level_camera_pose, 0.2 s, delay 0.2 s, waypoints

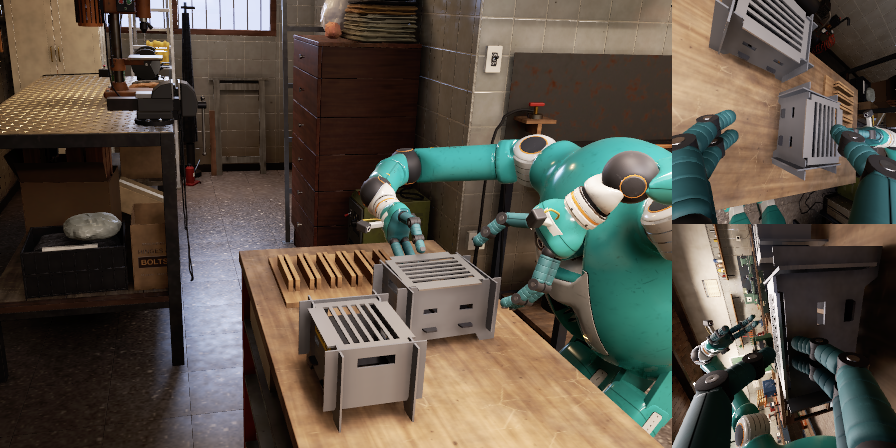R 172 448 1152, 30 24 -92, -5 97 24, 16, tips 0 -17 145, 12 16 147, -12 16 147. L 262 381 928, -63 72 29, -31 -57 76, 99, tips 0 59 146, 12 -58 146, -12 -57 147. Base. Camera 571, 1 32 95, 100 -3 0
R543612538530524408495597524016t500500500i500500500m500500500 L566595482437572529469443576099t500500500i500500500m500500500 B500500500

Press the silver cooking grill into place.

R542608540530524408495597524016i500501500 L566595482438573529469443577100t500501500i500499501
